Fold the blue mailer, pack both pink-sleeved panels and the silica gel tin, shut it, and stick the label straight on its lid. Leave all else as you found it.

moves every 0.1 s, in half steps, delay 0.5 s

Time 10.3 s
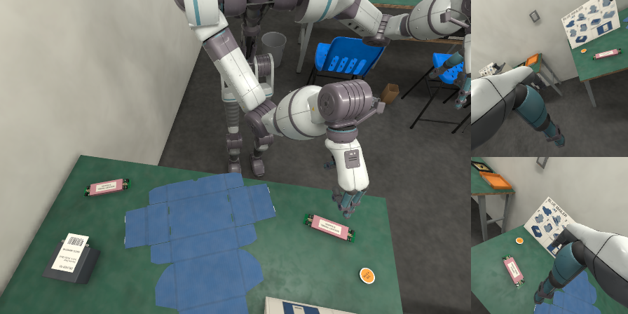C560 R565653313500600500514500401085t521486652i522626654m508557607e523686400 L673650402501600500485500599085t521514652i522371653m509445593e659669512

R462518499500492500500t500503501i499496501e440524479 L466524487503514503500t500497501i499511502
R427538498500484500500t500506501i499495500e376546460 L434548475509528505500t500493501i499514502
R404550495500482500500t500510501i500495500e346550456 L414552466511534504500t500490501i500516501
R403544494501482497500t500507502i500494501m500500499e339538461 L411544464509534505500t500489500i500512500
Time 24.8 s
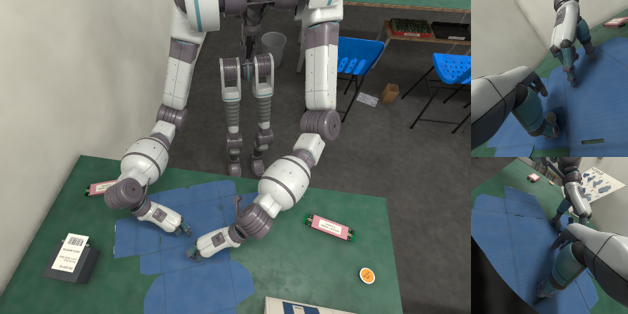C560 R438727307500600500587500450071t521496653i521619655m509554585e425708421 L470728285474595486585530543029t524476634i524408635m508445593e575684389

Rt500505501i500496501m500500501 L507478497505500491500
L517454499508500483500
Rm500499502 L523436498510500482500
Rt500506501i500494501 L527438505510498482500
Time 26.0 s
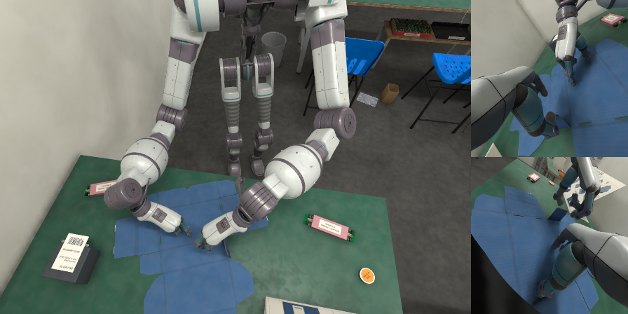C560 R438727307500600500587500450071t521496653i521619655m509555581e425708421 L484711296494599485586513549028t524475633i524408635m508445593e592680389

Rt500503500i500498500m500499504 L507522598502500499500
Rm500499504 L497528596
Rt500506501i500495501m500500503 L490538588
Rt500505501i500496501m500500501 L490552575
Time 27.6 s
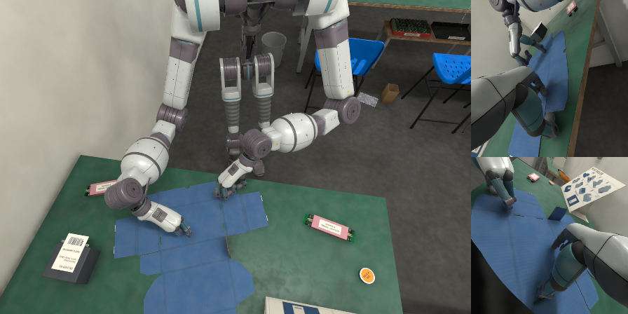C560 R438727307500600499587500450071t521495653i521619654m509554588e425708421 L491732342505597474583510555028t522476632i525409635m508445593e609700423

Rt501507501i501494501m500500497 L486480493t504497499
Rt500506501i500495501m500500496 L482472495t504496498
Rt500505501i500497501 L473464493t504495497
Rt500504501 L461460491t504494496
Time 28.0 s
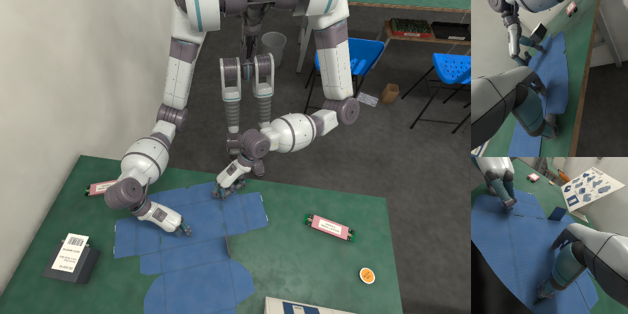C560 R438727307500600499587500450071t521495653i521619655m509554589e425709421 L490731342506597474583510555030t523477635i524408635m508445593e607701422

Ri501499500m500500501 L451464489t504493495
Rt501505501i501497500 L448474486t504493496
Rt501509501i501494501m500500499 L442486484t504494497
Rm500500496 L440498483
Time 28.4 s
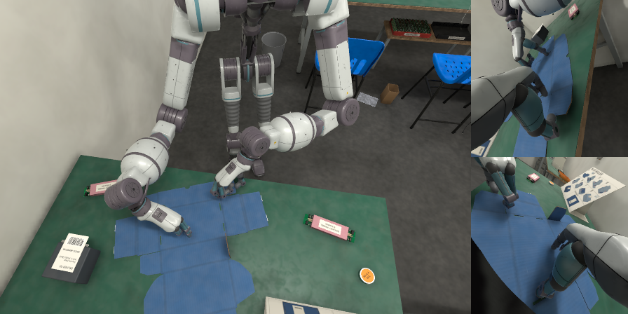C560 R439727307500600499587500450071t521495653i521619655m509554586e425709421 L490727342506596474583510555031t523479636i524408635m508445593e607700420

Rt501507501i501495501 L440510483497498503500t503498501
Rt501505501i501496501m500501498 L442518484495500504500t500500501
Rt500503501i500496501m500500501 L445528485493500510500t499501502e468512508
Ri500497501m500500503 L448532486490500516500t499502502e479518523
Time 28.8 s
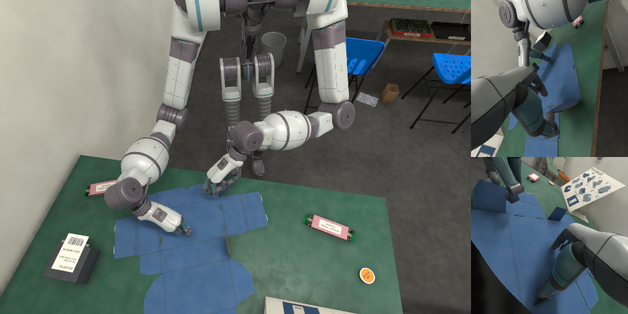C560 R439727307500600499587500450071t520495653i520619654m509554587e425708421 L482718341505597474583510555026t524473630i524408635m508445593e600699414

Rt500502500i500498500m500500504 L453542488485500520500t498502502e487526539
Rt500505501i500496501m500500503 L461548491485500520500e490530546
Rt501509501i501493501m500500499 L477534493491500513500t498502501
Rt501508501i501494501m500500496 L493516494
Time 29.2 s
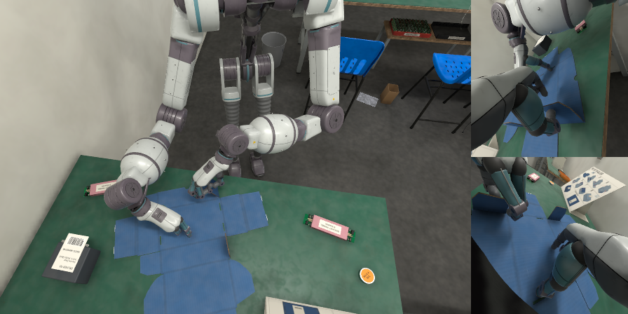C560 R438727307500600500587500450071t521496653i521620655m509555583e425708421 L469720338503596473583513555024t527472631i524408635m508445593e589700412

Rt501506501i501495501
hold
Rt500504501i500497501m500500501 L502506495t499502501
Rm500500502 L507484497506500493500
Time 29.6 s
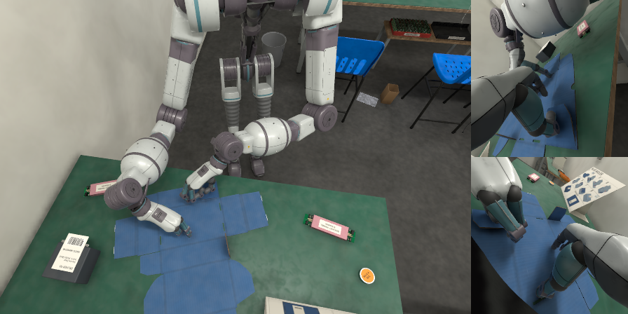C560 R438727307500600499587500450071t521496653i521619655m509554587e425709421 L460728336491593465580528554026t525474633i524408635m508445593e585705418

Rt501503500i501498500m500500503 L516458497511500486500
Rt501505501i501496501m500500503 L519438498510500484500t500501500
Rt501508501i501493501m500501500 L523440498509500487500
Rt500506501i500495501m500500498 L542454492508500490500t501499499
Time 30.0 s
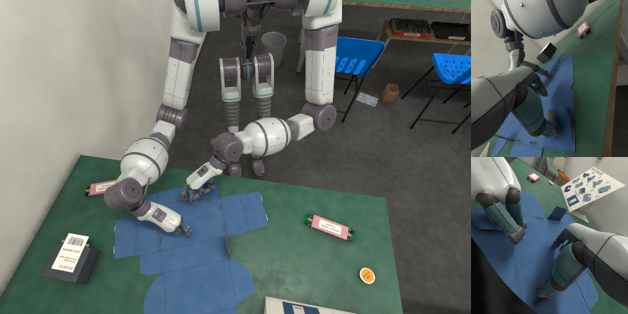C560 R438727307500600499587500450071t521496653i521619655m509555583e425709421 L459728336490593464579529553027t524474633i524408635m508445593e585706419

Rt500505501i500496501 L567474483507500490500
Rt500504501i500497501m500499500 L584494477
Rt500503501m500500502 L592506476503502497500e581482505
Ri500498500m500500503 L594512475501502497500e586478510
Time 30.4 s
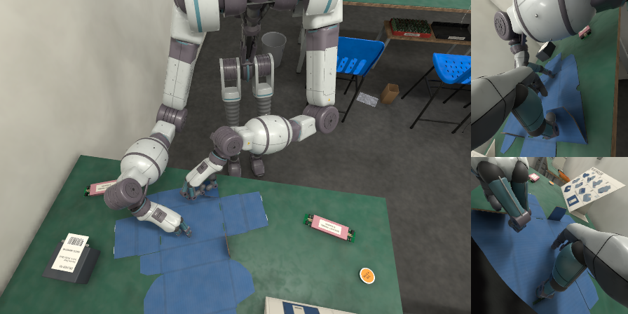C560 R438727307500600499587500450071t521495653i521619655m509554586e425709421 L463718337498595469581519555029t524476634i524408635m508445593e585702413

Rt501507501i501495501m500500501 L593510473501502497500
Rt501511501i501491501m500500498 L591512474501502497500
Ri501490501m500500496 L591512474
Ri501491501 L592512476501500497500
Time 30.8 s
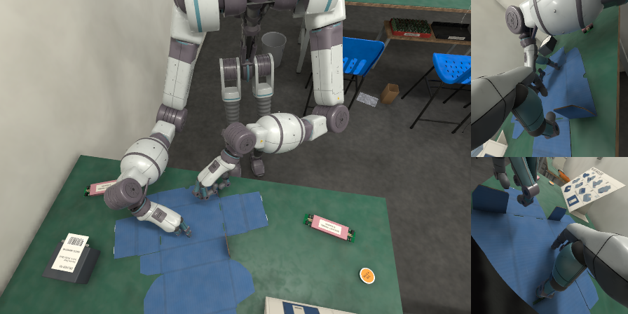C560 R438727307500600499587500450071t521496653i521619655m509554584e425709421 L478713334503596472582514555028t524475633i524408635m508445593e593698410

Rt501508501i501493501m500500496 L591514474501500497500
Rt500507501i500495501m500501497 L581528476501502497500
Rt500505501i500496501m500501500 L567544478501502497500
Rt500504501i500497501m500500503 L539562484
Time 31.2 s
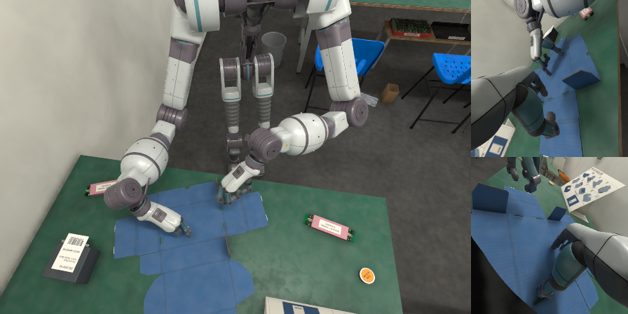C560 R438727307500600499587500450071t521496653i521619655m509554585e425708421 L499715329504596471584512553028t524475633i524408635m508445593e611693412

Ri501498501m500499505 L511574491
Rt501503501m500499505 L493564494
Rm500500504 L489544494
Rt501504501i501497501 L486524493
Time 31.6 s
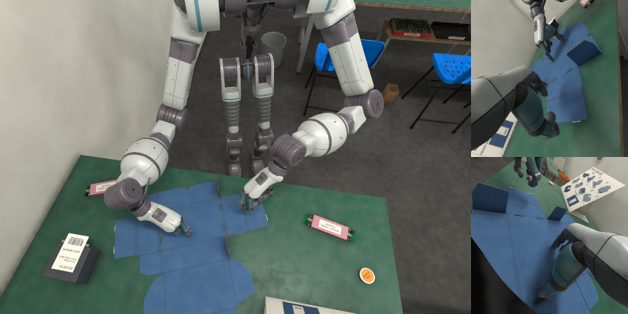C560 R438727307500600499587500450072t521495653i521619654m509555580e425708421 L518719325506595471584511553028t524475633i524408635m508445593e625689417

Rt500507501i500494501m500500499 L483512492
Rt501509501i501492501m500500496 L479512492
Rt501511501i501490501 L479512492t501500501
Rm500500496 L487508495
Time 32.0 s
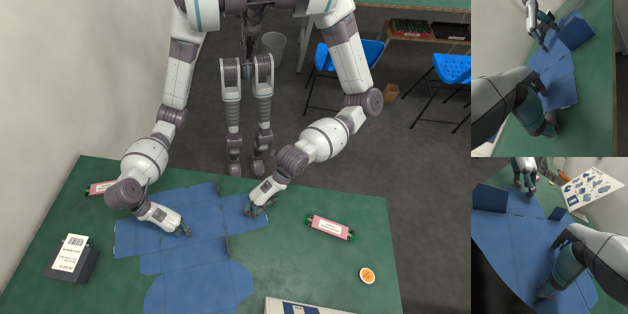C560 R438727307500600499587500450071t521496653i521619655m509554586e425708421 L520732324506596471584511553028t524475633i524408635m508445593e626691422

Rt501510501i501492501m500500496 L491504495t502499501
Rt501508501i501494501 L493496494t503498500
Rt501506501i501496501m500501499 L491488495
Rt501505501i501497501m500500502 L487478495t503497499
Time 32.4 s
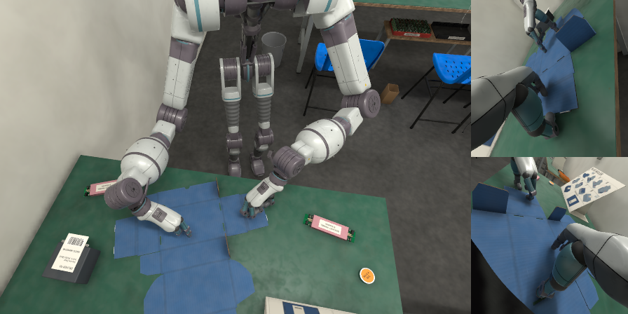C560 R438727307500600499587500450071t520495653i521619655m509555584e425708421 L518732323507596472584510553029t523476633i525408635m508445593e624691421

Rt501504501m500500504 L482472495t503497498
Rt501503501i501498500m500499505 L473464493
Rm500500505 L463460491t503495497
Rt501503501i501499500m500500504 L451462489t503494496
